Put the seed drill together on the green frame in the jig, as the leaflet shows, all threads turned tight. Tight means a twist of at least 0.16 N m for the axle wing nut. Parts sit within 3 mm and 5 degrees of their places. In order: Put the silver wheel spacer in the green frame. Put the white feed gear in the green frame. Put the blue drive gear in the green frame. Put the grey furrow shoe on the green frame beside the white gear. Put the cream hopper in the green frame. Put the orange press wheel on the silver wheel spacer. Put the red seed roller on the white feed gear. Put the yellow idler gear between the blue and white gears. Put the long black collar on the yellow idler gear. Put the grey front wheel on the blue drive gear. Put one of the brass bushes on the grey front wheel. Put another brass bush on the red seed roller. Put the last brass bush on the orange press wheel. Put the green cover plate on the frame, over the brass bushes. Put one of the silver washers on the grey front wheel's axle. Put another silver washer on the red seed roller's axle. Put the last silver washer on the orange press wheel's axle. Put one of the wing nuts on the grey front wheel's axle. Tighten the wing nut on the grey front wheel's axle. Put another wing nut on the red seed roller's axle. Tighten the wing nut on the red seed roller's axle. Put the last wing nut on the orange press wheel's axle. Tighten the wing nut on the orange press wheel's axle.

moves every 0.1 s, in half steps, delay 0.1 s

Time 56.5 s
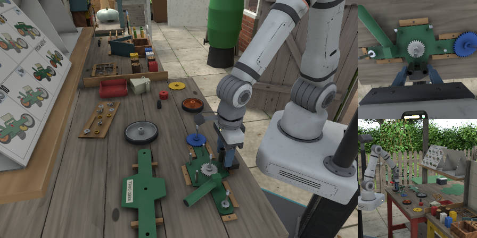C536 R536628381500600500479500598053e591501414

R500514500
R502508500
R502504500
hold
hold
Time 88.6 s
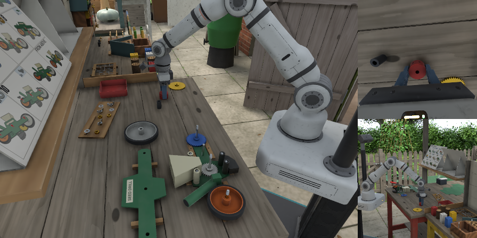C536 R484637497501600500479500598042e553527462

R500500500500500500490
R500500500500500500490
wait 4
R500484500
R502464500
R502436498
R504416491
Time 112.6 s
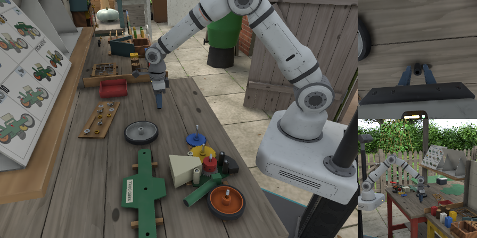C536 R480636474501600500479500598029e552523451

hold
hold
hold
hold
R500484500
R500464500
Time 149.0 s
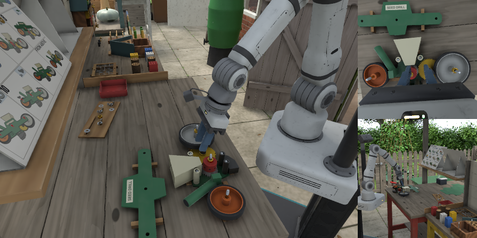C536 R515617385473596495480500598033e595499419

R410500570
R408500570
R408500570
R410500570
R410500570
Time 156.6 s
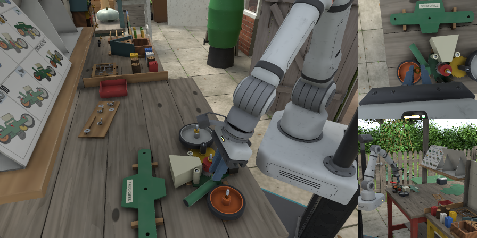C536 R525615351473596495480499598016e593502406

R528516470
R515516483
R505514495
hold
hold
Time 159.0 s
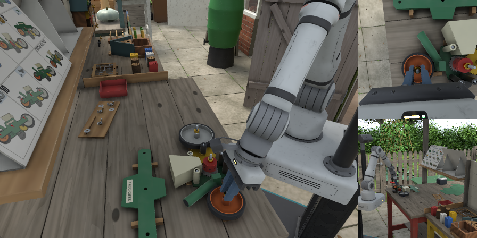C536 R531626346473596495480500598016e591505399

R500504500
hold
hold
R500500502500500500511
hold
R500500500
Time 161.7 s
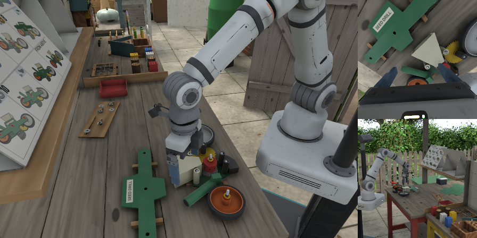C536 R505617363507600497549499587110e571511404

R456500525491534488500
R456498523489532488500
R456500523487532488500
R456500523488534490500
R456500523488534490500
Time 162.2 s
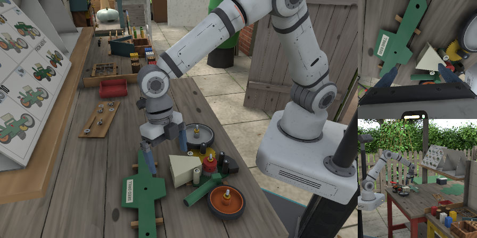C536 R493617369516597484573499569110e561517408

R456498523486532491500
R454498524486532493500
R454498524486534493500
R453498522485534495500
R452500522485534495500
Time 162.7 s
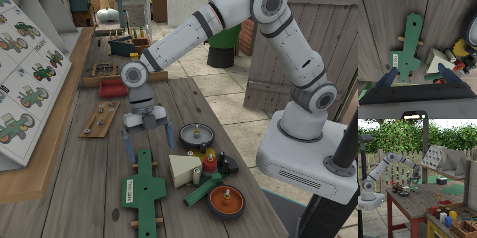C536 R481617375517593467590499543110e553521414

R453506520485532495500
R455518511485530497500
R470540492487522499500
R486558474494514499500
R498556470498506500500
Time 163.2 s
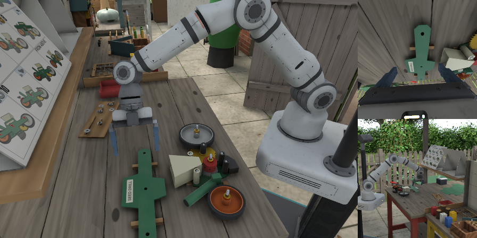C536 R470620379509588453598499518110e546527419

R501540477
R503524487
R502514491
R501506496
hold
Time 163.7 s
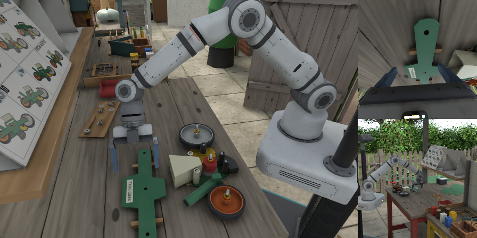C536 R469631373507587451599499514110e543531416

hold
hold
hold
R503512493
R504522489
R503528485
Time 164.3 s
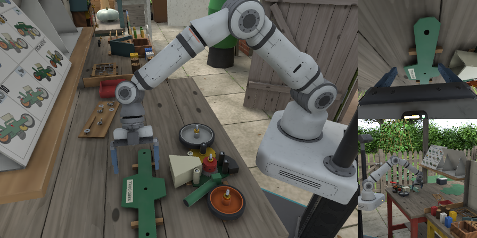C536 R470633372508587451599499514110e542531416

R501526485
R501520487
R501512494
R500504498
hold
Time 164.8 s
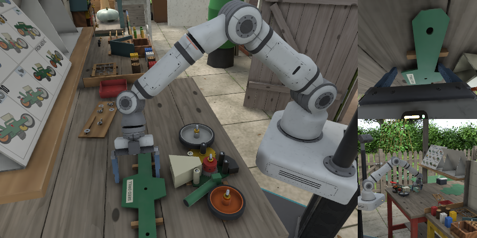C536 R470638369508587451599499514110e541534414

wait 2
R502500500500500500460
R502500500500500500460
R500498500500500500460
R500498500500500500460
R500500500500500500460
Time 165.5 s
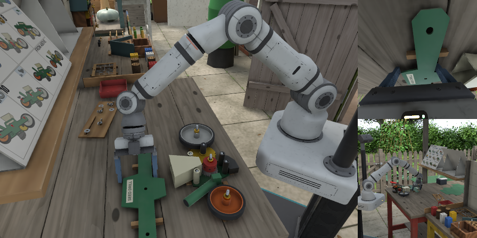C536 R470638369508587451599499514089e541534414

R500500500500500500460
R500500500500500500490
R500500500500500500490
R500500500500500500490
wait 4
R500486500
R500468500
R502440500
R509420504
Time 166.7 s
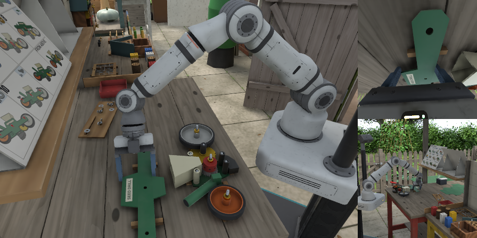C536 R470635369507587451599500514086e542533414

R529414512
R553424522498498498500
R576450531498496498500
R589476537500496500500
R596492537500496500500
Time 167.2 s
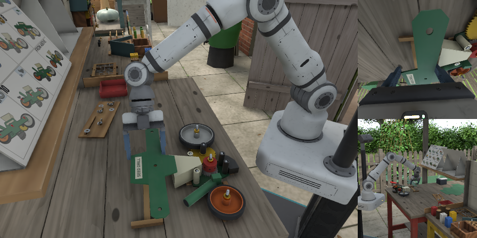C536 R480617374508587451599500516086e554519418

R598496539500496498500
R596498539500496498500
R594498540500496498500
R585496534500496498500
R571498528500496498500
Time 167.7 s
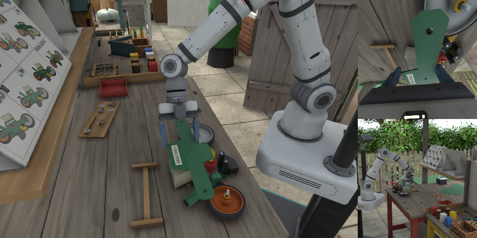C536 R505616384509587451598500519086e572507423

R549508520
R531516514
R514516507
R505510503
R502504500
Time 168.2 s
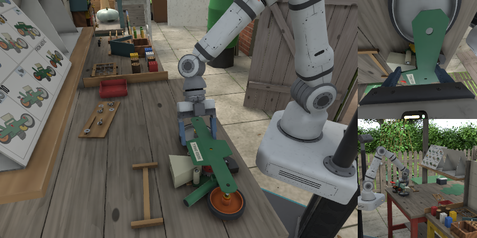C536 R517619389511587452598500520086e578504425

hold
hold
hold
hold
R500508500496498499500
R500518500
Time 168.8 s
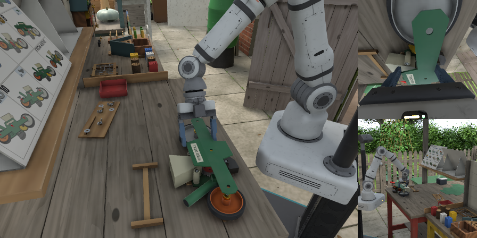C536 R517620389511587452598499521086e578504425

R500522500
R500516500
R500512500
R500510500
hold
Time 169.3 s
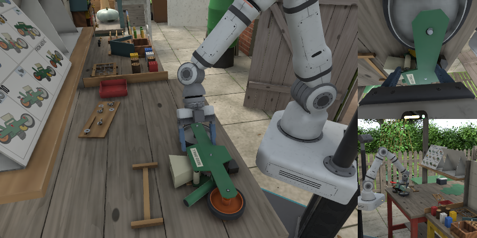C536 R517625389511586451598499521086e574506425

hold
hold
R500504500
R500510500
R500512500
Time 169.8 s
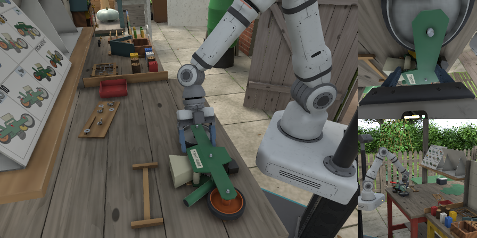C536 R517626389511586451598499521086e573506425

R500508502
hold
R500500500
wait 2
R502502500500500500514
hold
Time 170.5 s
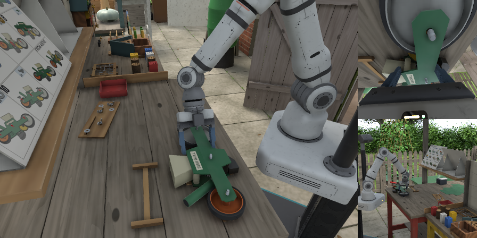C536 R517628389511586451598499521086e572507425

hold
hold
hold
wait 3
R497486507
R495470515
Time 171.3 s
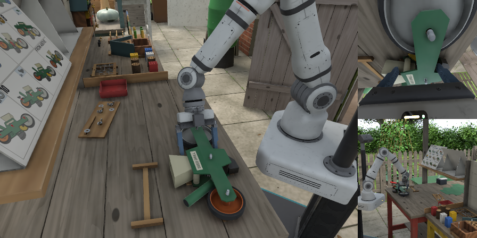C536 R517628389511586451598499521100e572507425

R495450517500498500500
R491440516502494500460
R479458525506486501460
R463484538509478502460
R451500549511470504460
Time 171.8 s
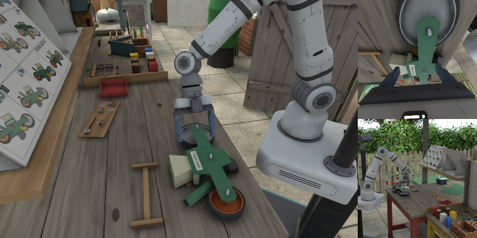C536 R515617394513587453596499526090e577505427

R446500554513466505460
R444500555514466507466
R442502555514466507500
R442502557512466508500
R444500555512466508500
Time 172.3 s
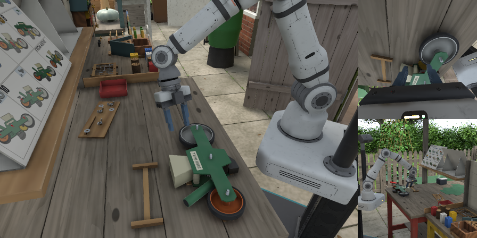C536 R500617408521593468584499553045e565510428

R444500556512466510500
R442500555510466510500
R440500555508466511500
R440500555508464511500
R442500555509466512500
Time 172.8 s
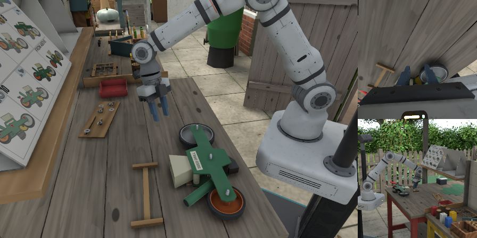C536 R485617422521596483563500577038e555518431

R442500555509466512500
R440500553507466513500
R440500553507466513500
R440500553505466515500
R440500553505466515500
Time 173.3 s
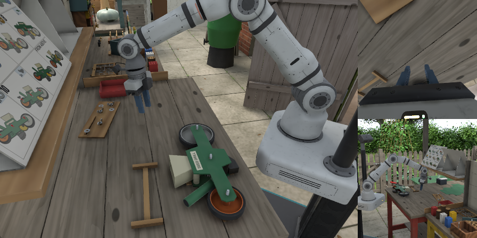C536 R468617437513599495536500593038e547525434

R440500553505466515500
R440498553503466514500
R439498551501464514500
R439500549501466514500
R444500544501470514500
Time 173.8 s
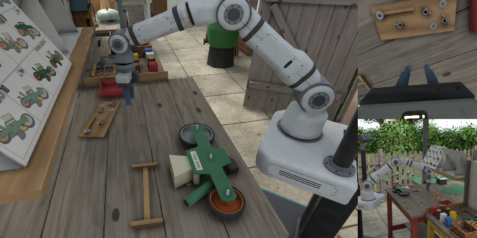C536 R452617451501600500504500600038e540533440

R453498538500474512500
R464498532500480510500
R474498522499484506500
R484498513499490504500
R491500508
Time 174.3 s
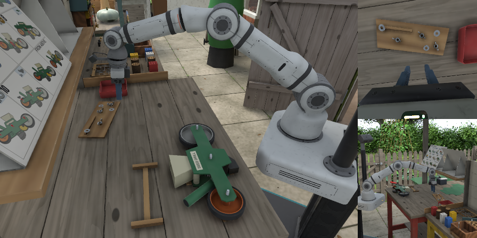C536 R440617460492600498482500598038e535541445

R496500503500498502500
hold
hold
hold
B506500500
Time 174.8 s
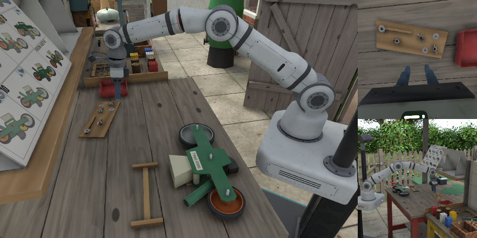C536 R439617461490600498479500598038e535542445

B516500500
B525500500
B527500500
B523500500
B514500500
